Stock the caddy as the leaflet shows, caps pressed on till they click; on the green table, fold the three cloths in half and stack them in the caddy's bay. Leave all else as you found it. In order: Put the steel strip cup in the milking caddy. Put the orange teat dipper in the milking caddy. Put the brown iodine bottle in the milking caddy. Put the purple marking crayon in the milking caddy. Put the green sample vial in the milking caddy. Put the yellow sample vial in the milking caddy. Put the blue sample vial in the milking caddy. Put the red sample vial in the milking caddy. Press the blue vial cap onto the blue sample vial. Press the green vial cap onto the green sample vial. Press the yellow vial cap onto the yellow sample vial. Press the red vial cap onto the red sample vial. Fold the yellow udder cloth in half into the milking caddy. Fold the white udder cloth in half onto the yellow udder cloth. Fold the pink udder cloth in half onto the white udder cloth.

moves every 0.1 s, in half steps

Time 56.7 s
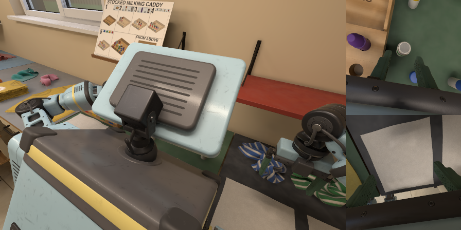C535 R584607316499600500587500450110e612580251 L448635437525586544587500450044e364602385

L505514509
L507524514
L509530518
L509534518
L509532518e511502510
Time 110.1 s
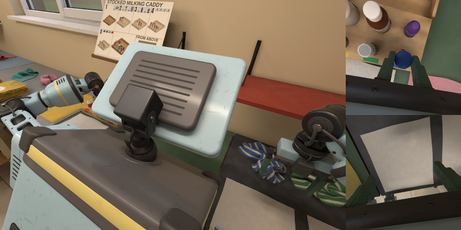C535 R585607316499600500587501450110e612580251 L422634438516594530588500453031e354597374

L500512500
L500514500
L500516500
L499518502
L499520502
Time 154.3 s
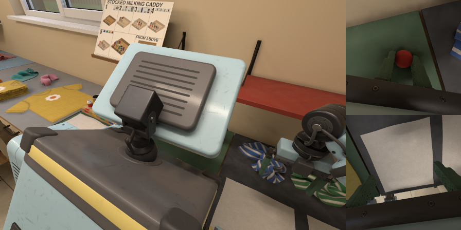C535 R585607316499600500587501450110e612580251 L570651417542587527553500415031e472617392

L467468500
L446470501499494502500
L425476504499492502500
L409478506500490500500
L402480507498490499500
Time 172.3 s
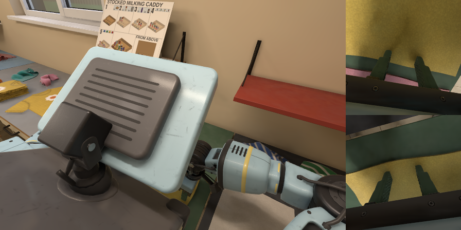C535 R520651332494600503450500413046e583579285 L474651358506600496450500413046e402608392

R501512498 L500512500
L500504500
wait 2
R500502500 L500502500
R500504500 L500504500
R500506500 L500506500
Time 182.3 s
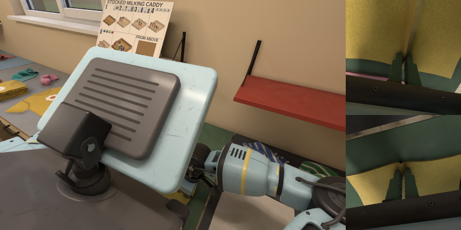C535 R520653331494600504450500413006e583580286 L474653358506600496450500413006e401609391

R501480503499500502500 L500480500
R500470500 L500470500
R501462498 L500460500501500498500
R500454500 L499454502
R500448500 L498448499
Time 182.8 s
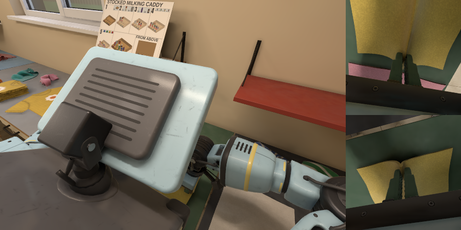C535 R521644332493600503450500413006e583577284 L474644358507600496450500413006e402605392

R500446500e497470488 L500446500
R502446501501500503500e495472487 L499444502
R503446504502500501500 L499444502501500498500
R504446506507500499500 L502444505505500494500
R505448509512500499500 L505448509508502493500
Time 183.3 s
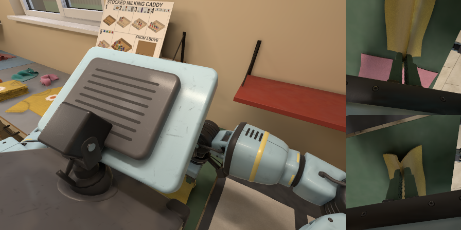C535 R521631332493600505450501413006e583570280 L474631359508600497450502413006e403597392

R506452510512500497500 L506452512509502491500
R507456512515500496500 L508456515510500489500
R507462512514500498500e505502489 L507464514510500489500
R506470510512500497500e504508495 L505470509509500491500e491476496
R506478507508500497500 L504478506507500494500e495478497
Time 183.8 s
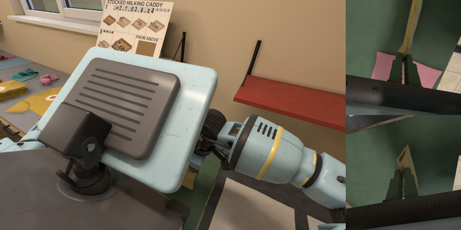C535 R523618335495598519451514414006e584568276 L476618362518598506451515414006e401590392

R503484504505500498500 L502482505504500495500e496488498
R501492503
hold
hold
hold
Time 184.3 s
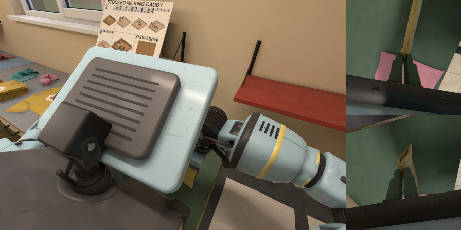C535 R523616336496598521451517415006e584567276 L476616363520598508451517415006e401589391

L500500500
hold
hold
hold
hold
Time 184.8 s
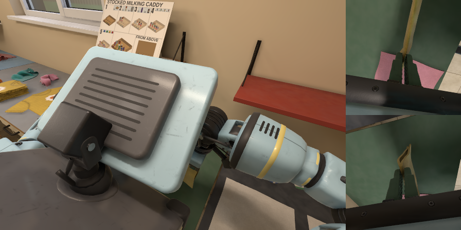C535 R523616336496598521451517415006e584567276 L476616363520598508451517415006e401589391

hold
hold
hold
hold
hold
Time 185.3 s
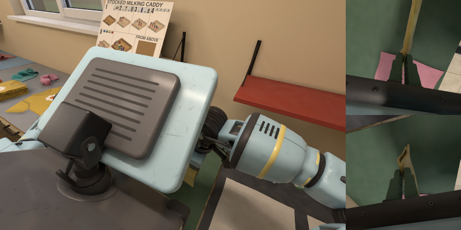C535 R523616336496598521451517415006e584567276 L476616363520598508451517415006e401589391

hold
hold
hold
hold
hold
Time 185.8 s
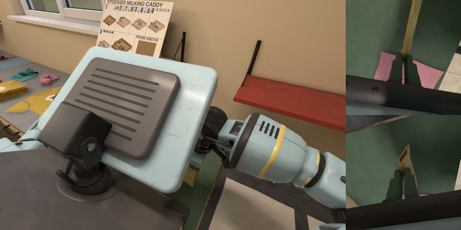C535 R523616336496598521451517415006e584567276 L476616363520598508451517415006e401589391

hold
hold
B500501500
B500504500
B500507500
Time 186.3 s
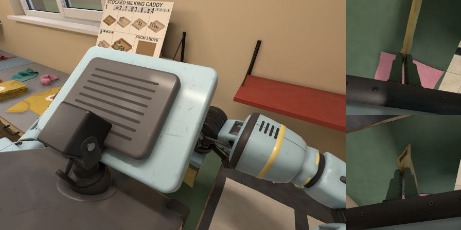C535 R523616336496598521451517415006e583567276 L476616363520598508451517415006e400589392

B501510500
B501513500
B500515500
B500518500
B500521500
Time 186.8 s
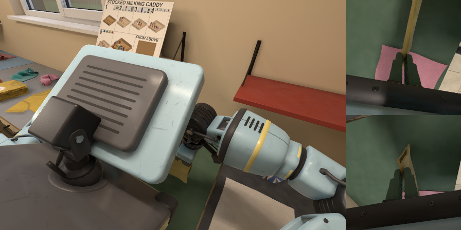C535 R516616340496598521451517415006e577567280 L470616367520598508451517415006e394589395

B500524501
B500526501
B501528500
B501530500
B500532500
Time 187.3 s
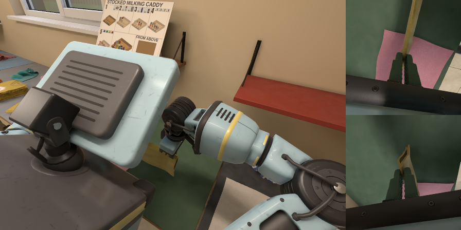C535 R504616348496598521451517414006e564567287 L457616374520598508451517415006e382589403

B500533500
B500535500
B501536501
B501537501
B500539501
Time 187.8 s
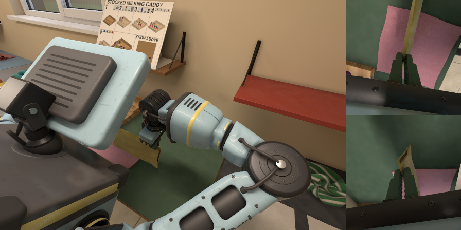C535 R487616357496598521451517414006e548567297 L440616384520598508451517414006e365589412

B500540500
B500539500
B501539500
B501540501
B501540501
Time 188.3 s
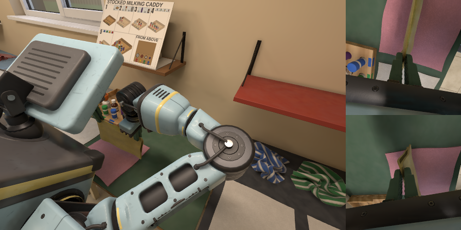C535 R470616367496598521451517414006e529567309 L424616394520598508451517414006e346589423

B500539500
B500538500
B500537500
B501536501
B501535501
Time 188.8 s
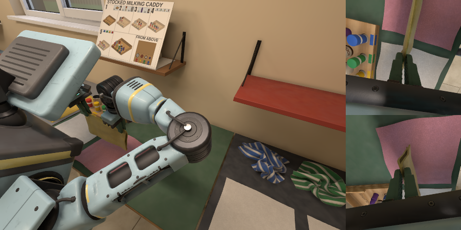C535 R450616379496598521451517414006e511567319 L404616405520598508451517414006e328589434

B500534500
B500532500
B500530500
B501528500
B501526500
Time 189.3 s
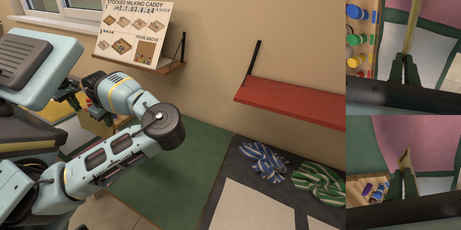C535 R437616387496598521451517414006e497567328 L390616413520598508451517414006e313589442

B500523501
B500521501
B500518500
B500515500
B500513500
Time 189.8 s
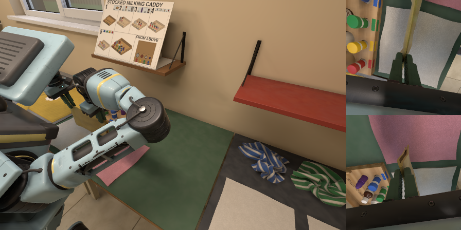C535 R427616393496598521451517414006e487567333 L380616419520598508452517414006e304589447

B500510500
B500507500
hold
R503500499
hold
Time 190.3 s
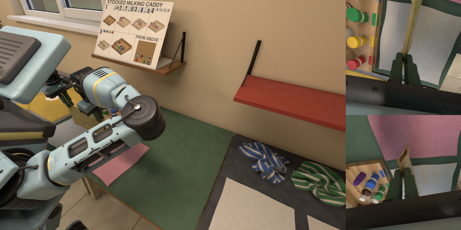C535 R423616395496598521451517414006e485567335 L376616421520598508452517414006e301589449

hold
hold
hold
hold
hold
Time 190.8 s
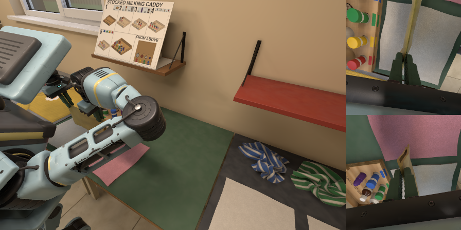C535 R424616395496598521451517414006e485567335 L377616421520598508452517414006e301589449

hold
hold
L500500500
hold
hold
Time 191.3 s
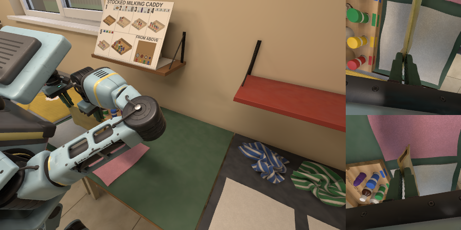C535 R424616395496598521451517414006e485567335 L377616421520598508452517414006e301589449

hold
hold
hold
hold
hold
hold
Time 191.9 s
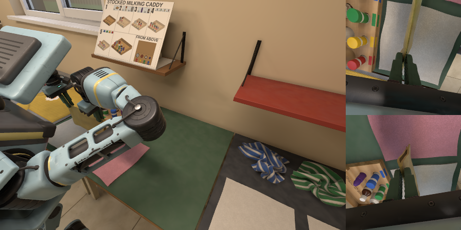C535 R424616395496598521451517414006e485567335 L377616421520598508452517414006e301589449

hold
R497496505503500499500 L497494505503500499500
R495490511505500498500 L495490511506500496500
R493482519509500495500 L493484519507500494500
R491476524512500494500e490496517 L492478527510500494500
R487472532514500493500e492502523 L488470534513500491500
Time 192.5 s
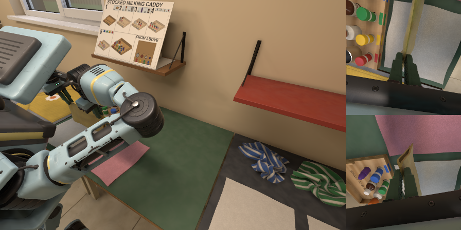C535 R422612398499596527452523415006e483566337 L375613425524596513452523415006e298588449

R485468537517500492500e484492525 L487466536517502488500
R483464541519500492500e479480521 L485462541518502486500
R482460542522500491500e479488526 L484460543519502487500
R481458544522500491500e480500533 L485458546519500487500
R484460543522500491500 L487460547519500487500
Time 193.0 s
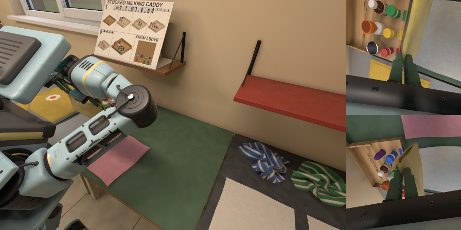C535 R418603409506590544455542421006e478564345 L371602436535589528455542421006e288586447

R489466546520500490500 L491466547519500487500
R496472545520498490500 L498474546519500487500
R505480546521498488500 L505480546521500488500
R511484547521500488500 L511484547520500490500
R511486547520500490500 L512484545520500490500
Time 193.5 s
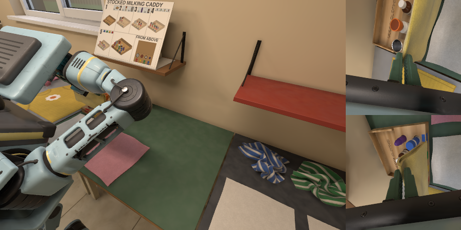C535 R417596421514580558460559429006e473561349 L371596447544579542460559430006e281587446

R511486547520500490500 L511484547521500488500
R510486545521500488500 L511486547519500487500
R509484546521500488500 L511486547519500487500
R511484547521500488500 L512484545521500488500
R513486548521500488500 L512486545521500488500
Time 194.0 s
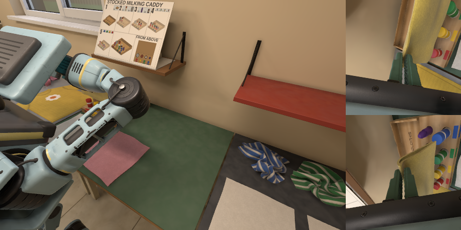C535 R420592434522566572467575442006e471562352 L374592460552565555467575443006e278590445

R516490550520500490500e494502508 L516490550519500489500e493510497
R522494552518500491500 L524496553518500491500e502510501
R529498556515500492500 L529500556515500492500e509516504
R534504558515500492500 L534502558515500492500e513518506
R534506558515500492500 L534502560515500492500
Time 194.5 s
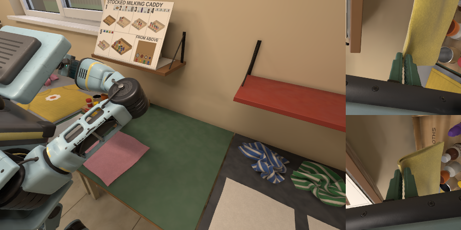C535 R427590450528549582475587457006e470564355 L381590476557549565475587457006e279594446

R533506557514500493500 L533506557513500491500
R529510556512500494500 L532512553511500492500
R529520551509498495500 L529522551509500495500
R527534546 L525534545
R524544542503500499500e496520514 L525544541
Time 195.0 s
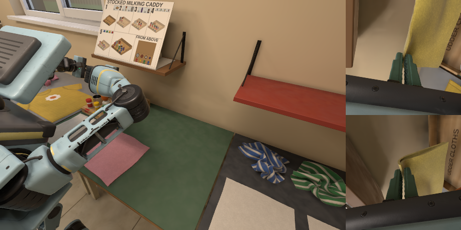C535 R436595464529541586480591464006e470572360 L389595491560541569479591465006e285600447

R521548539e490514515 L523548540
R521546539 L522546542
R524544542 L522544542
R525542545499500502500 L524542542e525514503
R524538542497500501500 L524538542497500501500e527506504
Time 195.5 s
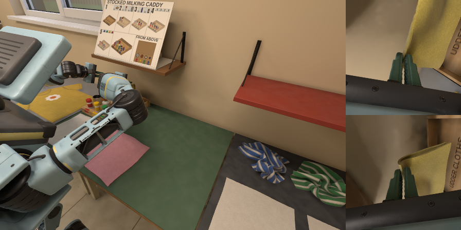C535 R442608476530541586479591464006e467578365 L396608502560541569479591464006e291605448

R523532540497500501500 L522530542
R519526535 L520526536497500501500
R517520530499500502500 L518522528
R512516521 L512514521
R509512513 L508510515
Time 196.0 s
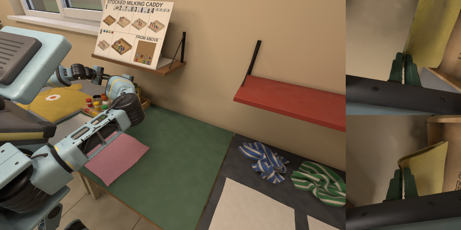C535 R447614485529543586478590463006e464583369 L401615511559543568478590463006e297607449

R506506507 L504506506499500502500
L502502501
L500498500
hold
hold
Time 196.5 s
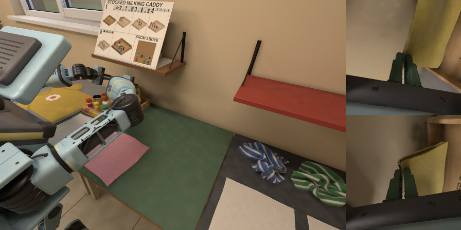C535 R448615485529542586478590463006e464584370 L402615512559543568478590462006e298607449

hold
hold
hold
hold
hold
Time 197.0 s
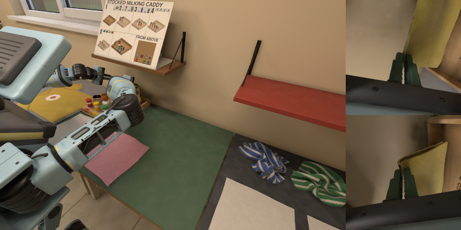C535 R448615485529542586478590463006e464584370 L402615512559543568478590462006e298607449

hold
hold
hold
hold
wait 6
R503504504497500501500 L504504502
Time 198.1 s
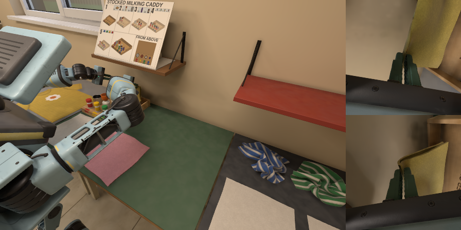C535 R448615485529543586478590463006e464584370 L402615512559543568478590462006e298607449

R508508506 L508508506498500499500
R513512510 L513512510
R514516513 L516516514
R516518517 L519518516
R519520516497500501500 L519520516497500501500
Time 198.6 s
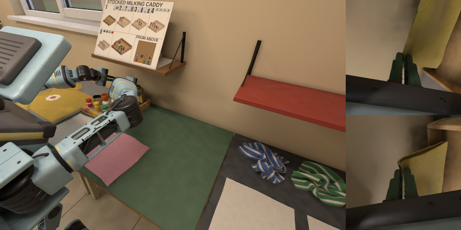C535 R452619489529544585478590461006e462587371 L406619515559544568478589461006e303608449

R514518509496500503500 L511520510496500503500
R504516500494500504500 L504518500494500504500
R497516492491500505500 L497516492491500505500
R493516486491500505500 L493514486490500506500
R492516483490500506500 L490516484490500506500
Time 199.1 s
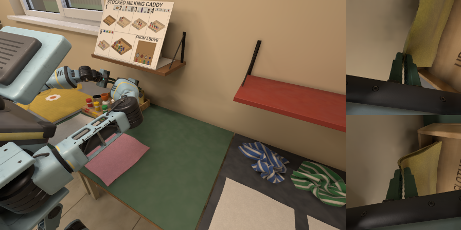C535 R452624488527551582474586455006e462588371 L406624514557551564474585455006e305608449

R492516483488500506500 L490516484490500506500
R492514485488500506500 L492516485488500506500
R491514487490500506500 L493514486488500506500
R494512488490500506500e502494496 L494512488490500506500
R494512488488500506500e499492497 L494512488490500506500
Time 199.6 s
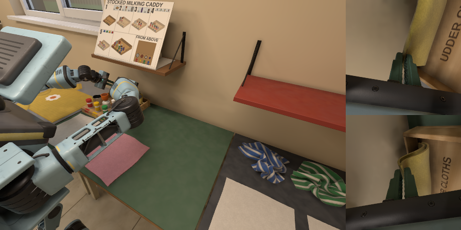C535 R450627484524559577470580448006e463587371 L404627511554559559470580448006e304608449

R493512488488500506500e499492497 L494512488490500506500
R492512489490500506500 L492510489490500506500
R494514488488500506500 L493512488488500506500
R494512488488500506500 L494510488488500506500
R493512488490500506500 L494512488490500506500
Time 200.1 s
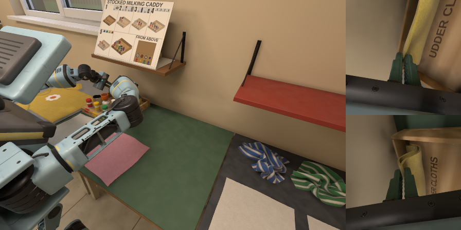C535 R448631481520569570465572440006e463586371 L402631507550569552465572440006e304607449

R493512488490500506500 L494512488490500506500
R494512488488500506500 L494512488488500506500
R494512490488500506500 L494512490488500506500
R494512490490500506500 L494512490490500506500
R495512491490500506500 L494512490490500506500
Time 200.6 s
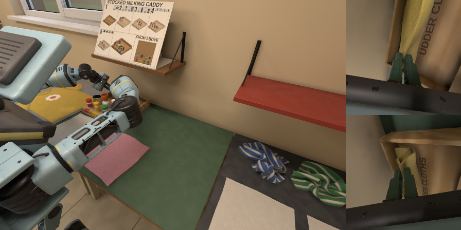C535 R446634478516576563461564433006e462587371 L400634504546576546461564433006e305606449

R496512489490500506500 L494514490488500506500
R494514488488500506500 L494514490488500506500
R494514488489500504500 L494512488490500506500
R494512490491500505500 L494512488490500506500
R494512490490500506500 L494512490490500506500
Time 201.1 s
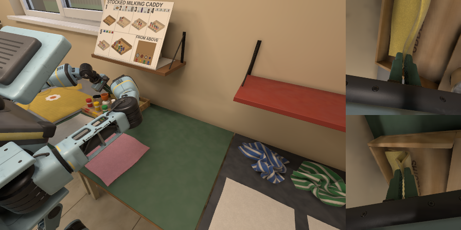C535 R445637475512582556459556428006e462588372 L399637502542582539458555428006e307606449

R494512490488500506500 L495512491490500506500
R494512490488500506495 L496512489488500506500
R494510490490500506500 L494512490488500506500
R496512489490500506500 L494512490490500506500
R495512491488500506500 L495512491491500505495
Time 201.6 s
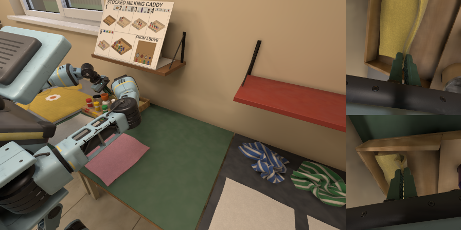C535 R443641472507588547455545423004e461590373 L397641499537588530455545423005e308606449

R495512491488500506500 L495512491490500506500
R495510491488500506500 L495510491488500506500
R495512491490500506500 L496510489488500506500
R494512490490500506500 L494510493490500506500
R494510490488500506500 L494512493490500506500
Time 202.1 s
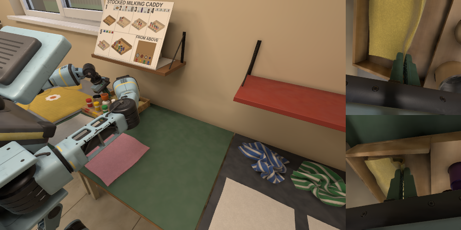C535 R442644470502592539453535419004e459591374 L396644496532592521453535419004e311606449

R495510491488500506500 L495510491490500506500
R497510492490500506500 L495510491490500506500
R497510492491500505500 L497508492491500505500
R496506494494500504500 L495508496492500503500
R495504496495500502500 L495506496494500504500
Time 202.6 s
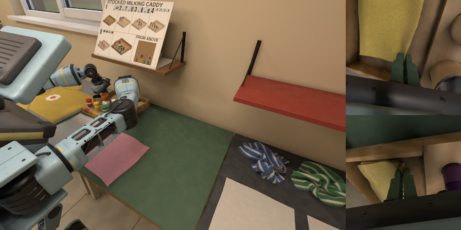C535 R441646468498595532452527417004e457593376 L395646495529595515452527417004e313606449

hold
R500502500
hold
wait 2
R500500500500500500522 L500500500500500500522
hold
